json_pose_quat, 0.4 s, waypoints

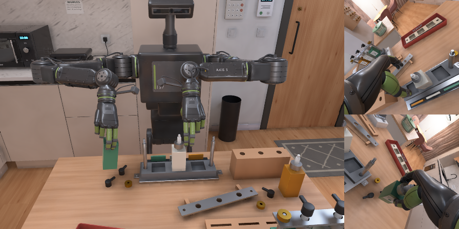R 424 -229 166, 8 -18 -98, 96 27 3, 44, tips 16 16 124, 24 75 125, 6 74 125, -10 42 56, -22 41 51. L 421 45 185, -1 1 -100, -100 -1 0, 76, tips 15 -1 125, 24 -92 126, 7 -93 126, -10 -40 66, -22 -39 59. Base. Camera 1160 -41 664, -88 4 -47, 4 100 0
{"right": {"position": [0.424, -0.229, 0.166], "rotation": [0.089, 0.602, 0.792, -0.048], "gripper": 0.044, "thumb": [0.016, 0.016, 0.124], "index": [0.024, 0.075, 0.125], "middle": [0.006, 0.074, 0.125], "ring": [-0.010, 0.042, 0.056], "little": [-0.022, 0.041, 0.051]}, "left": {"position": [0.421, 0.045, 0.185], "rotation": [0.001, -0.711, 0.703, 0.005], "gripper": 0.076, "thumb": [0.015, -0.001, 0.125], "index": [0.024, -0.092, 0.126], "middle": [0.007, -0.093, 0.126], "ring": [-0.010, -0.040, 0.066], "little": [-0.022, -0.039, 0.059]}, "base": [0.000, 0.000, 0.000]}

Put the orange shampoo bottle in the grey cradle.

{"right": {"position": [0.463, -0.135, 0.180], "rotation": [0.129, 0.645, 0.751, -0.052], "gripper": 0.029, "thumb": [0.017, 0.038, 0.120], "index": [0.023, 0.064, 0.123], "middle": [0.006, 0.063, 0.122], "little": [-0.021, 0.041, 0.051]}, "left": {"position": [0.447, 0.142, 0.199], "rotation": [0.017, -0.714, 0.700, 0.020], "gripper": 0.077, "thumb": [0.015, 0.000, 0.124], "index": [0.024, -0.093, 0.125], "little": [-0.021, -0.039, 0.059]}, "base": [0.000, 0.000, -0.001]}
